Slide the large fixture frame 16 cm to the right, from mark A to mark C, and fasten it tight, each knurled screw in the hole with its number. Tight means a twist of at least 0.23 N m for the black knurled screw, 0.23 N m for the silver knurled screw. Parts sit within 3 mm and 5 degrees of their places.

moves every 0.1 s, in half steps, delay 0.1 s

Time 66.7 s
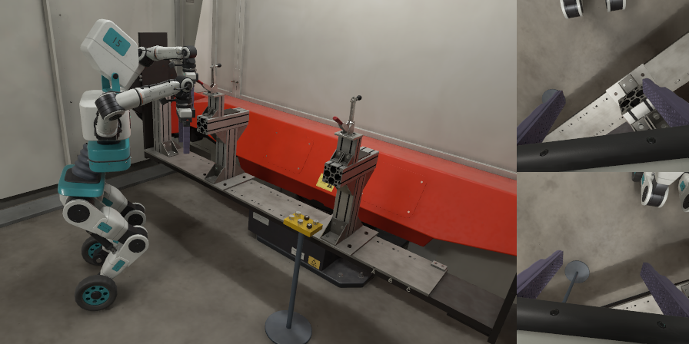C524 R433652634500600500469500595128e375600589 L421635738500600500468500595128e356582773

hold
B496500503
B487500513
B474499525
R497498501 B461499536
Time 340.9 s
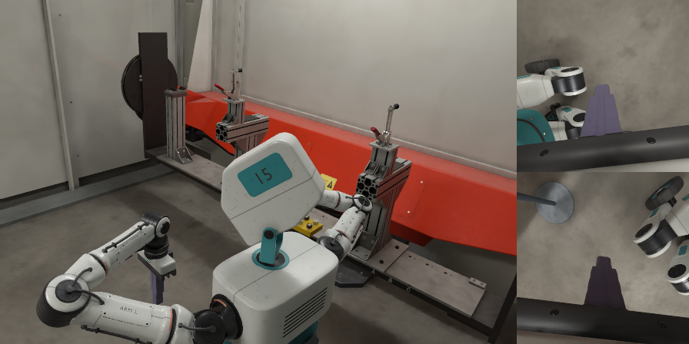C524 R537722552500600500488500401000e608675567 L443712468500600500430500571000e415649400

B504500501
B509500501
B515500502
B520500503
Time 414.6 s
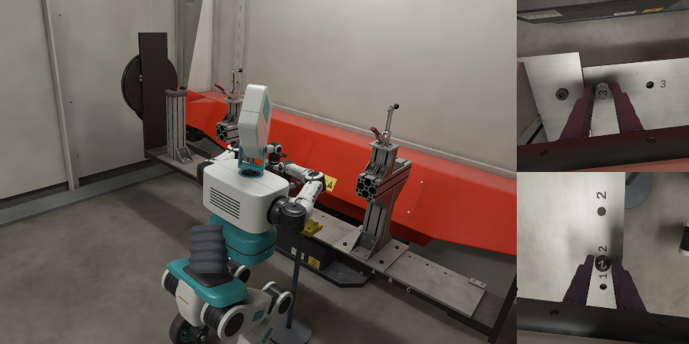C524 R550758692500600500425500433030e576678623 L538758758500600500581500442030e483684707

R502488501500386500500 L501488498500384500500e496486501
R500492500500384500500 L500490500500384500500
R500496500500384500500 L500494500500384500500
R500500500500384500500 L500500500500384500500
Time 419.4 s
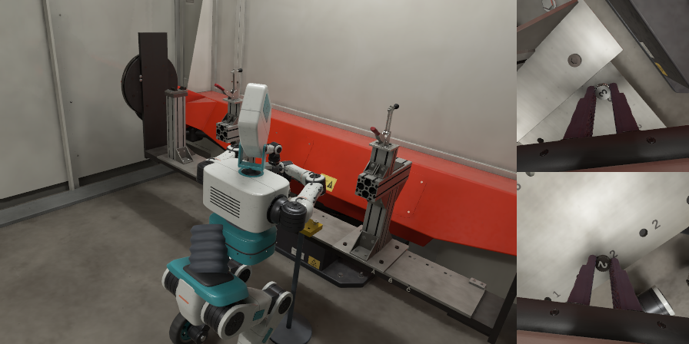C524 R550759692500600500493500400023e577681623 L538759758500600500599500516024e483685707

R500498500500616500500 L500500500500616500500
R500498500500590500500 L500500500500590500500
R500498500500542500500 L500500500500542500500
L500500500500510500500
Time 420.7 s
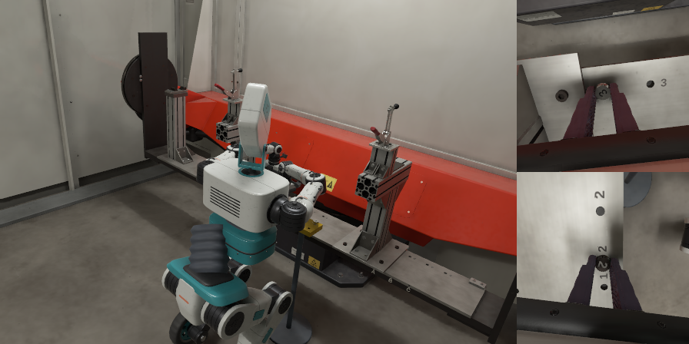C524 R550759693500600500420500440023e577680623 L538759758500600500576500435024e483685707

hold
hold
hold
R500498500500474500500 L500496500500474500500
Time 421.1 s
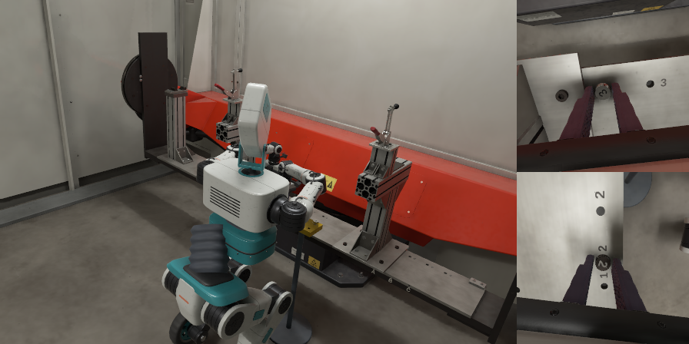C524 R550758693500600500420500440030e577679623 L538759758500600500576500435030e483685707

R500492500500426500500 L500490500500426500500
R500488500500394500500 L499488502500394500500
R500490500500384500500 L500488500500384500500
R502492501501384498500 L500492500500384500500e498494499
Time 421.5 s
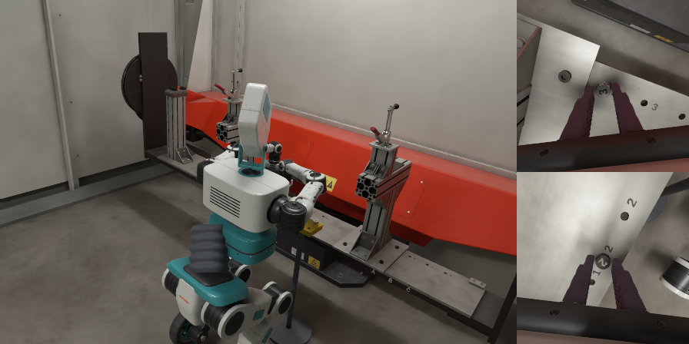C524 R550756693499600500468500405030e577679623 L538757758500600500599500489030e483684707

R500496500501384498500 L500496500500384500500e498494499
R498500499500384500500 L500500500500384500500
R500502500500384500500 L500502500500384500500
R502500501500384500500 L500500500500384500500e500498500
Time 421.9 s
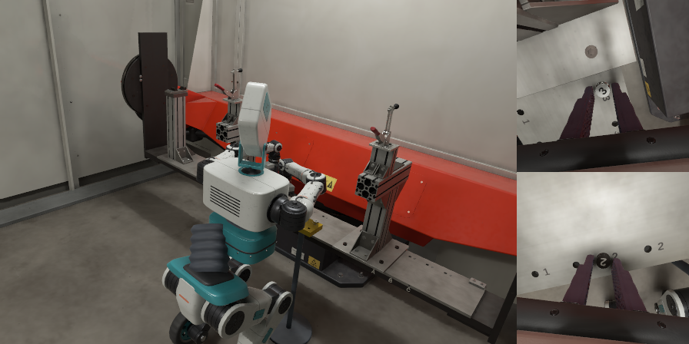C524 R550756693500600500554500416030e577679623 L538756758500600500570500571030e483684707

R500500500500384500500 L500498500500384500500
R498500499500384500500 L500498500500382500500
R500500500500384500500 L499500497500384500500e499498502
R500500500500384500500 L500502500500384500500
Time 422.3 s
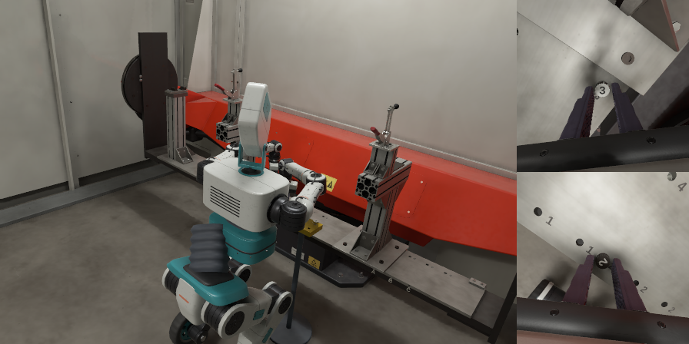C524 R550756693500600500599500490030e577680623 L538756758500600500488500599030e483684707

R500500500500384500500 L500500500500384500500
R500500500500382500500 L501500498498384499500e503496499
R500500500500384500500 L500500500500384500500
R500500500500384500500 L500498500500384500500
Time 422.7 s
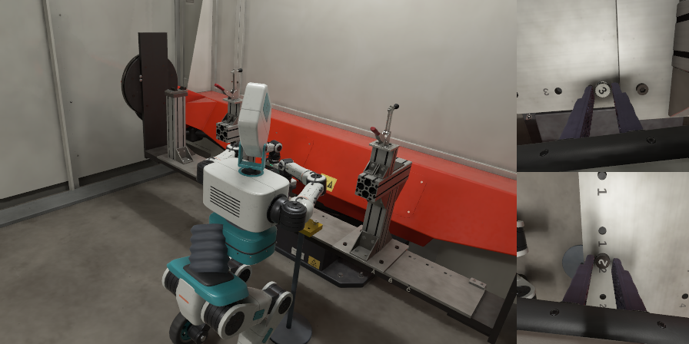C524 R550756693500600500570500572030e577680623 L538756758500600500415500552030e483683707

R500500500500384500500 L498500499501384498500
R500502500500384500500 L497502501501382498500
R500504500500384500500 L500506500498384499500e505500497
R500506500500384500500 L503508499498384499500
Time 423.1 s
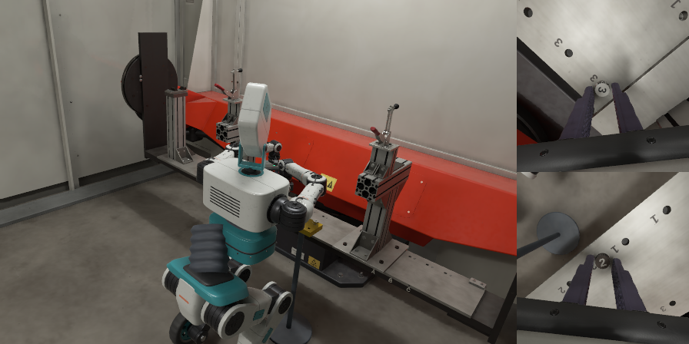C524 R550756693500600500488500599030e577681623 L538756758500600500406500466030e482684708

R500508500500384500500 L502508501500384500500
R500510500498384499500 L499508502500384500500e502500501
R500510500500384500500 L500508500500384500500e500498500
R500506500500384500500 L500506500500384500500e498500499
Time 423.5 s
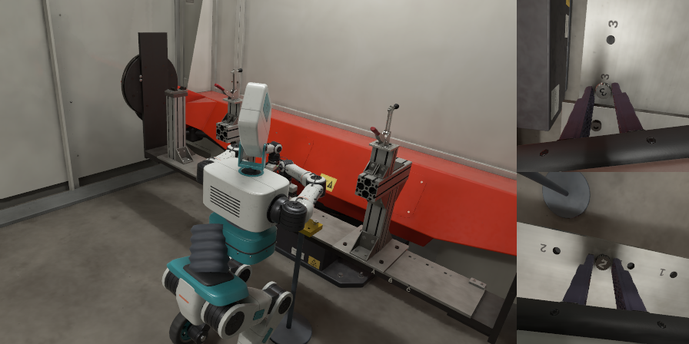C524 R550758693500600500415500552030e577682623 L538758758500600500468500405030e484684707

R500502500501384498500 L500504500500384500500
R500502500500436500484 L500500500500438500484
R502498501500532500500 L500498500500532500500
R500500500500596500500 L500500500500596500500
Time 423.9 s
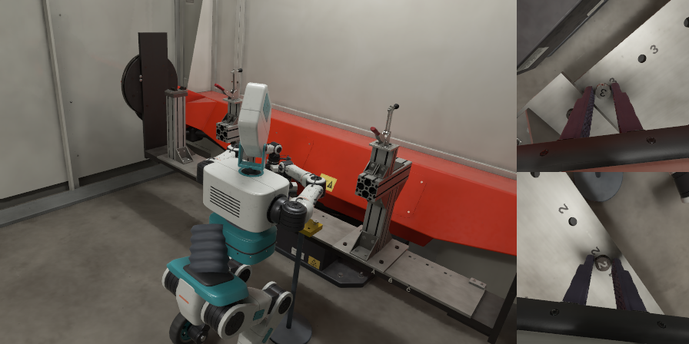C524 R550758693500600500400500498030e577683623 L538758758500600500524500403030e484684707

R498500499500614500500 L500502500500614500500
R500500500500616500500 L500500500500616500500
R500500500500616500500 L500500500500616500500e498496499
R500500500500616500500 L500500500500616500500
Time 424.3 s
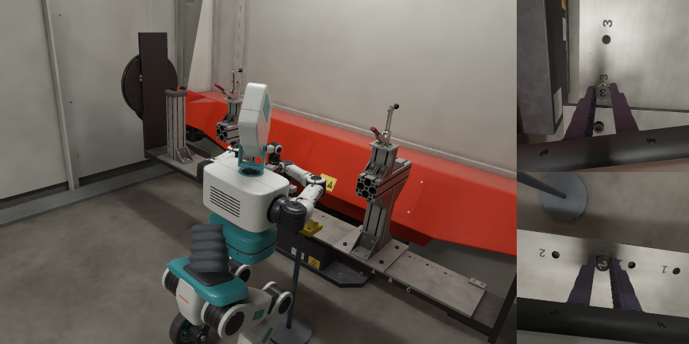C524 R550758692500600500434500575023e577683623 L538759758500600500441500419023e484685707

R500500500500618500500 L499500502500616500500
R500500500500618500500 L500500500500616500500
R500500500500616500500 L500500500500616500500
R500500500500616500500 L500500500500618500500e496496501
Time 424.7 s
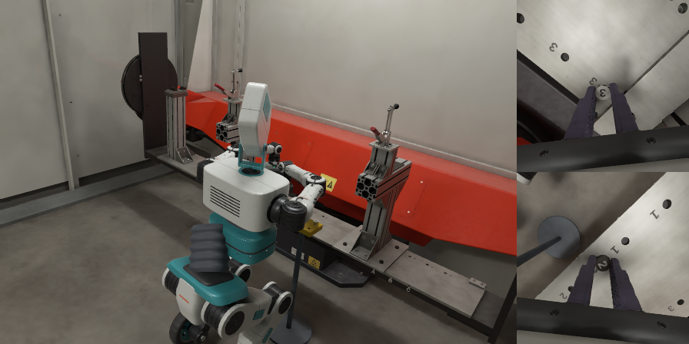C524 R550759692500600500518500598023e577682623 L538759758500600500400500495023e483685707

R500500500500616500500 L500500500500618500500
R499500502500616500500 L500500500500616500500
R499500502500616500500 L500500500500616500500
R499500502500616500500 L500500500500616500500e503498499
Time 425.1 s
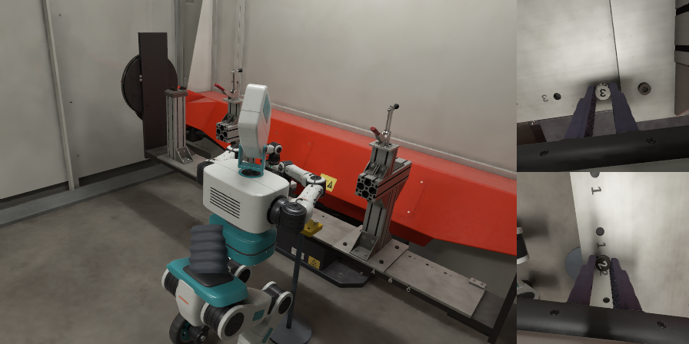C524 R550759692500600500588500548023e577683623 L538759758500600500434500575023e483685707

R499500502500616500500 L500500500500616500500
R499500502502618501500 L500500500500616500500
R499500502503618499500 L500500500500616500500
R500500500500616500500 L500500500500616500500e497496501
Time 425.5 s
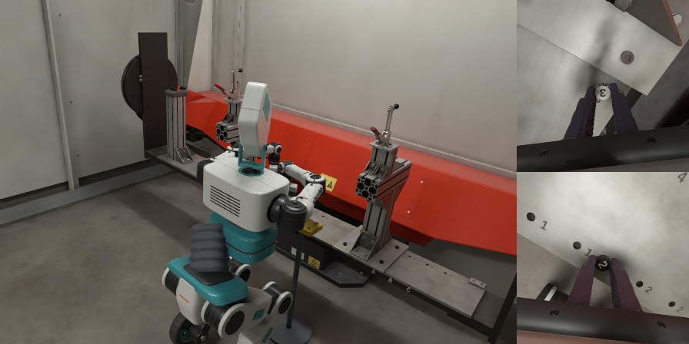C524 R550759692500600500592500461023e577682623 L538759758500600500518500598023e483685707

R500500500500616500500 L500500500500616500500
R500500500500616500500 L500500500500618500500
R499500502500616500500 L500500500500618500500
R500500500500616500500 L500500500500616500500e501498498
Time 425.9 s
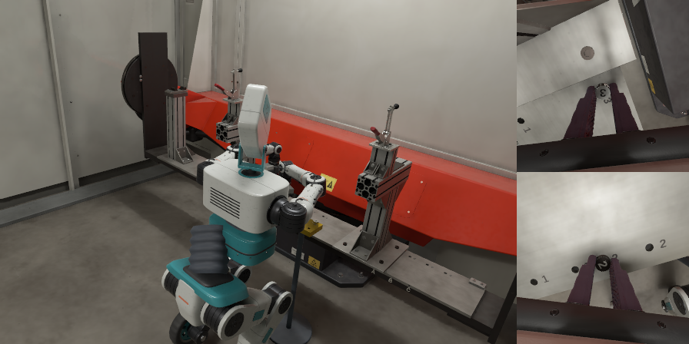C524 R550759692500600500527500404023e577682623 L538759758500600500588500547023e483685707

R500500500500616500500 L500500500500616500500
R500500500500616500500 L500500500500616500500
R500500500500616500500 L500500500500616500500
R500500500500590500500 L500500500500590500500e498498499
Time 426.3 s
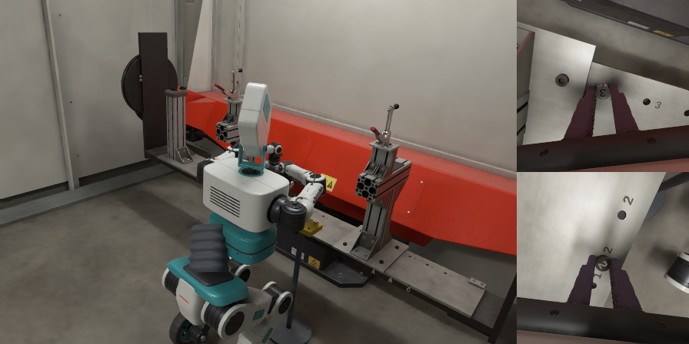C524 R550759692500600500442500419023e577681623 L538759758500600500592500461023e484685707

R500500500500542500500 L500500500500542500500
R500500500500510500500
hold
hold
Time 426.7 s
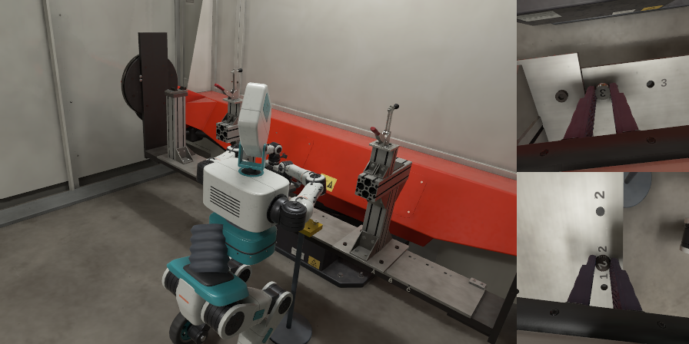C524 R550759692500600500420500440023e577680623 L538759758500600500576500435023e483685707

hold
hold
hold
R500502500
hold
hold
R500502500500500500510 L500500500500500500510
R500502500500500500507 L500500500500500500507
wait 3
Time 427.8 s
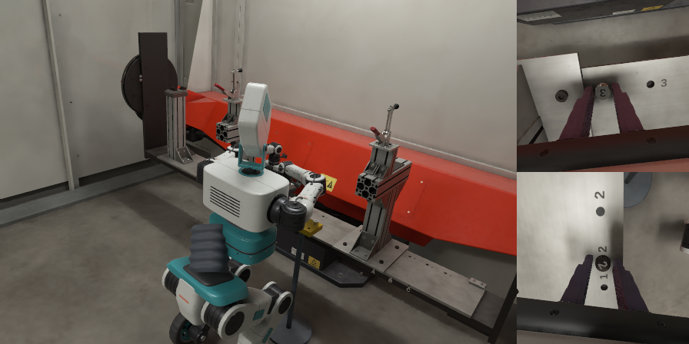C524 R550759692500600500420500440033e577680623 L538759758500600500576500435030e484685707

hold
R500496500500474500500 L499498502500476500500
R500492500500430500500 L499492502500430500500
R500488500500400500500 L500488500500400500500
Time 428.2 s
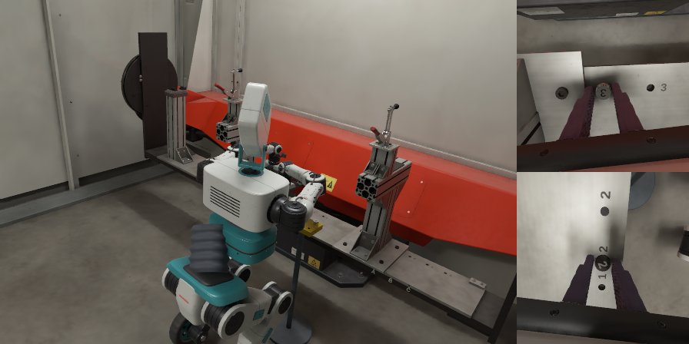C524 R550759692500600500431500428030e577680623 L538758758500600500585500448030e484685707

R500488500500392500500 L500488500500390500500e497488501
R500492500500390500500 L500492500500390500500
R502496501500390500500 L500496500500390500500
R500500500500390500500 L500500500500390500500
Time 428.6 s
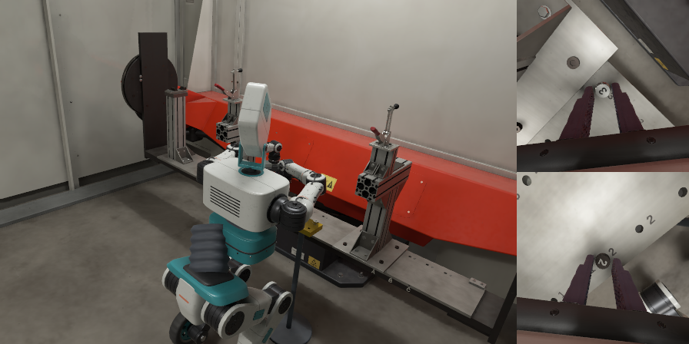C524 R550756692500600500507500400030e577680623 L538756758500600500596500528030e483684707

R500500500500390500500 L500500500500390500500
R500500500500390500500 L500500500500390500500e502496501
R499500502502390501500 L500500500500390500500
R499500502502390501500 L500500500500390500500
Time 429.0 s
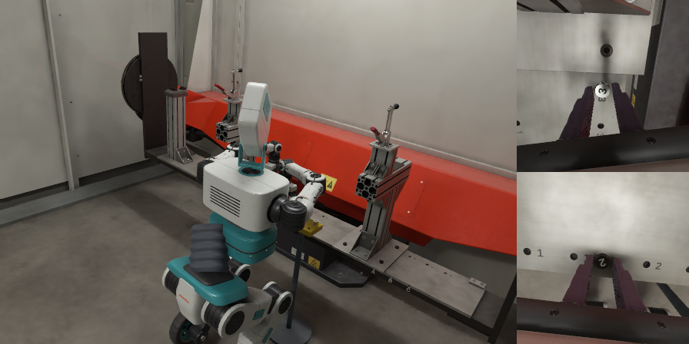C524 R550756692500600499579500439030e577680623 L538756758500600500542500591030e483684707

R500500500500390500500 L499502497500390500500
R500500500500390500500 L500500500500390500500e502498501
R500500500500390500500 L500498500500390500500
R500500500500390500500 L500498500500390500500
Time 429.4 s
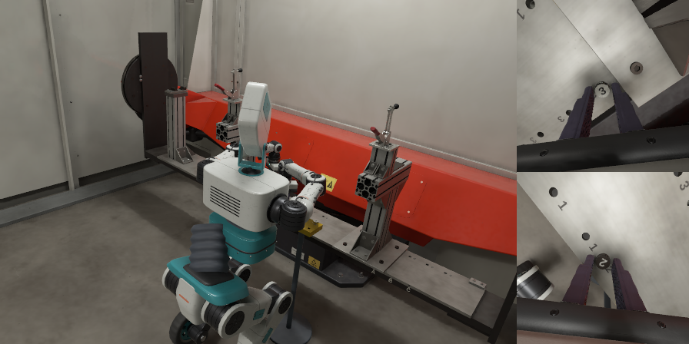C524 R550756693500600500598500520030e577681623 L538756758500600500459500591030e483684707

R500500500500390500500 L500500500498390499500e501496498
R500502500500390500500 L500502500498390499500
R500504500500390500500 L500504500500390500500
R500504500500390500500 L501506498500390500500
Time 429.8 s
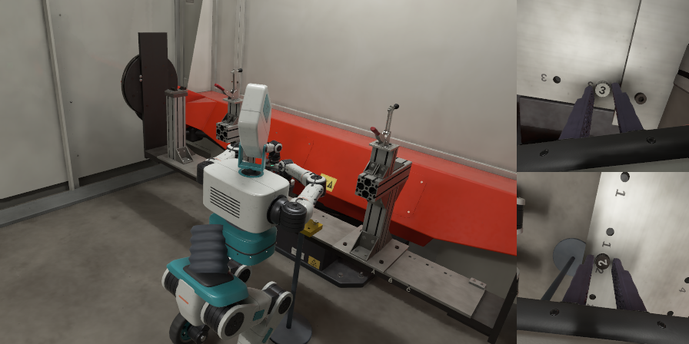C524 R550757693500600500550500587030e577682623 L538756758500600500404500530030e483683707

R500508500500390500500 L500510500500390500500
R500510500500390500500 L500510500500390500500e501500498
R500510500500390500500 L500510500500388500500e497498501
R500508500500390500500e496502501 L500506500500390500500e496500499
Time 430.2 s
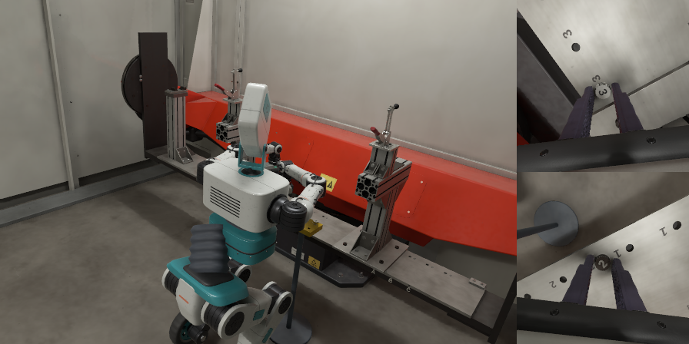C524 R550758693500600500468500595030e577683623 L538758758500600500415500448030e484684707

R500502500498390499500e496498499 L500502500500390500500
R500498500500414500484 L500498500501414498484
R500504500500460500500 L500506500500460500500
hold
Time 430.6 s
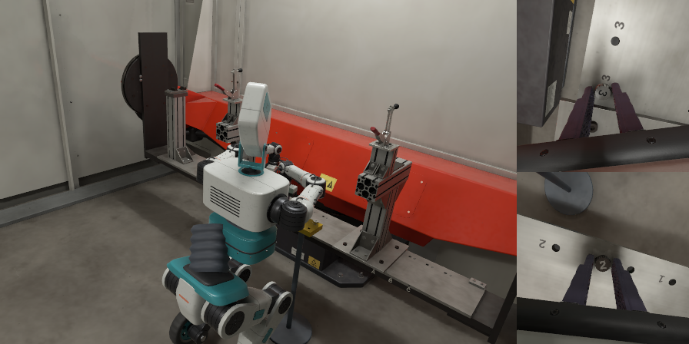C524 R550759693500600500414500552030e577684623 L538759758500600500469500405030e483684707

hold
R500500500500500500500
hold
R500500500500524500500 L502496501501526498500
R500500500500568500500 L502496501501568498500
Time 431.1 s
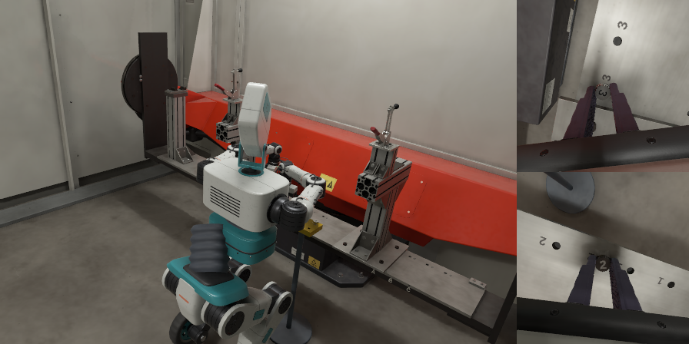C524 R550759693500600500414500550023e577684623 L538759758500600500470500405024e484684707

R500500500500598500500 L500498500500596500500
R500500500500606500500 L500498500500604500500
R500500500500606500500 L500498500500606500500
R500500500500606500500 L500498500500606500500
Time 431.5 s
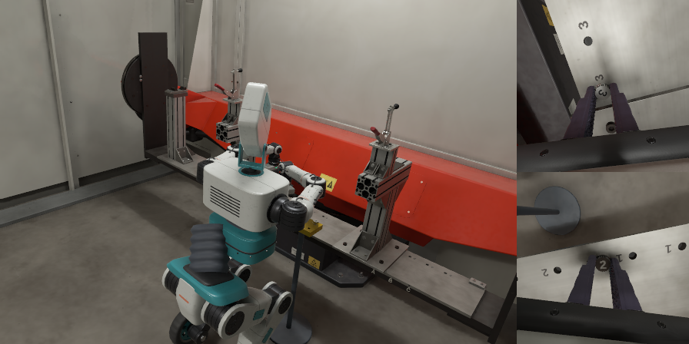C524 R550759692500600500462500593023e577683623 L538760758500600500418500442024e483685707

R500500500500606500500 L500498500500606500500e496494501
R500500500500606500500 L500496500500606500500
R499500502500606500500 L500498500500606500500
R499500502500606500500 L500496500500606500500
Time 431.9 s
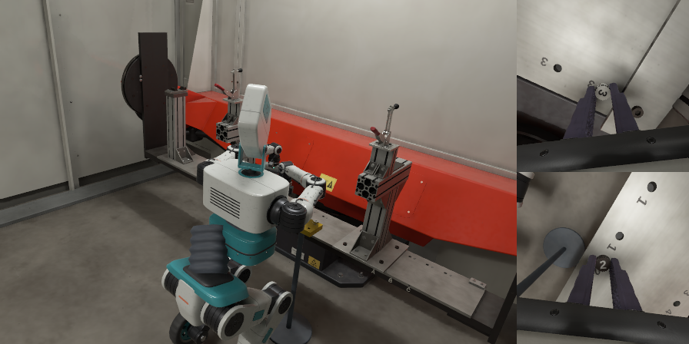C524 R550759692500600500542500591023e577684623 L538760758500600500402500520024e483685707

R499500502500606500500 L500496500500606500500
R499500502500606500500e499488502 L500496500500606500500e501494498
R499500502502606501500 L500496500500606500500
R499500502500606500500 L500496500500606500500
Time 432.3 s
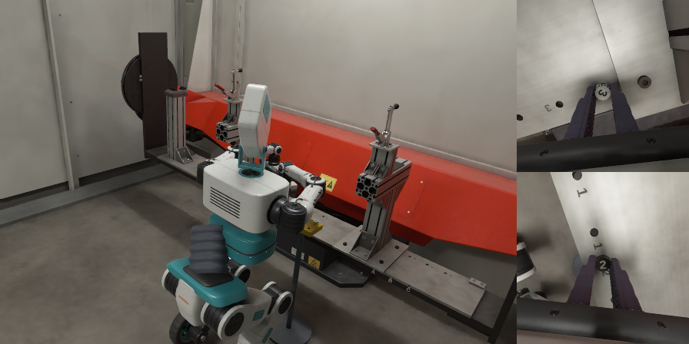C524 R550759692500600499595500532023e577683623 L538760758500600500448500585024e483685707

R499500502500606500500 L500496500500606500500
R501500503503606499500 L497496501500606500500
R501500503503606499500 L497496501500606500500e502496501
R501500503501606498500 L499496502500606500500
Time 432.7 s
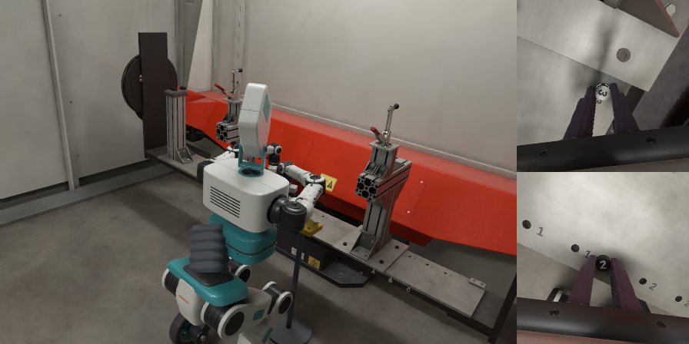C524 R550759692500600500588500452023e577682623 L538760758500600500527500596024e483686707

R501500503500606500500 L499496502502606501500
R502498501500606500500 L499496502502606501500
R502498501501608498500 L499496502500606500500e502494501
R502498501501608498500 L499496502500606500500
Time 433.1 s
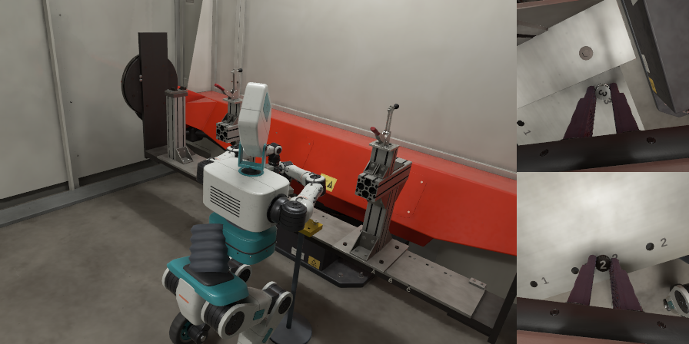C524 R550760692499600500526500403023e577681623 L538760758500600500589500546024e483686707

R500498500500596500500 L500496500502596501500
R499500502500574500500 L500498500502574501500
R499500502500556500500 L500498500500556500500
R500500500502546501500 L500498500500546500500
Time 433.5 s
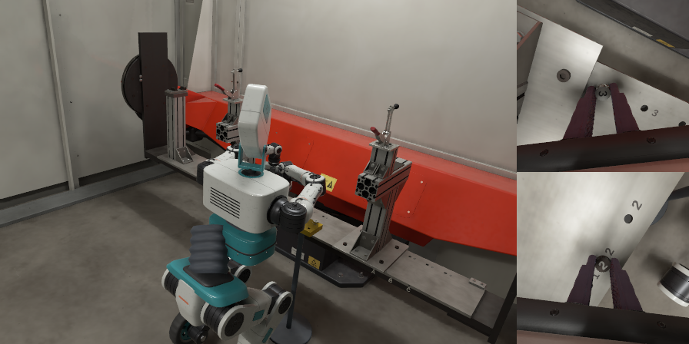C524 R550759692500600500458500409024e576681623 L538760758500600500598500479024e483685707

R502500501502540501500 L498498499500540500500
R502500501500538500500 L498498499500536500500
R500500500500534500500 L498500499500534500500
R500500500500532500500 L498500499500534500500
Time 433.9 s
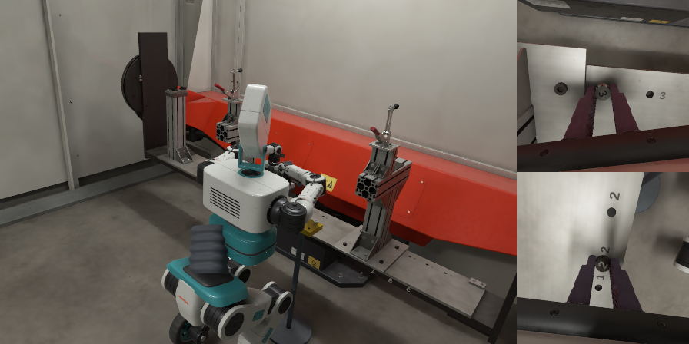C524 R550759692500600500432500427023e577681623 L538759758500600500587500450023e483686707

R500500500500526500500 L500500500499526502500
L498500499499514502500
hold
hold
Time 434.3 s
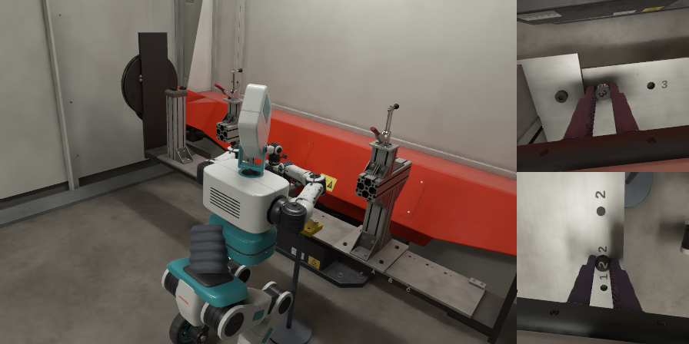C524 R550759692500600500421500439023e577681623 L538759758500600500577500436024e483686707

R500500500500502500510 L498500499500500500510
R500500500500502500507 L498500499500500500506
hold
hold
